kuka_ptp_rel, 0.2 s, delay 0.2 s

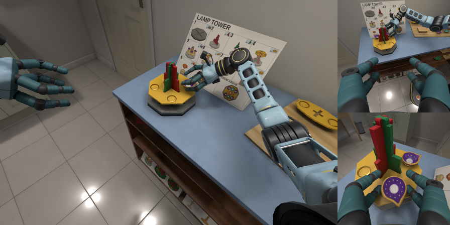R joints 42 30 -11 64 80 -78 26, 643 -248 905, 41 71 -57, 87 -49 1, 49, tips 19 -33 131, 19 33 131, -19 32 131, -19 -32 131. L joints 56 59 -33 109 111 -73 58, 484 143 1094, 21 -79 -57, -97 -26 0, 63, tips 19 40 131, 19 -40 131, -19 -40 131, -19 40 131. Torso joints 650. Base. Head -15 49. Camera 129 -21 1347, 63 -17 -76, -27 -96 0

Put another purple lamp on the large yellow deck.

R: GRIP(63.3)
R: SET_ring({ring_x 0.0, ring_y 1.1, ring_z 0.0})
L: GRIP(63.6)
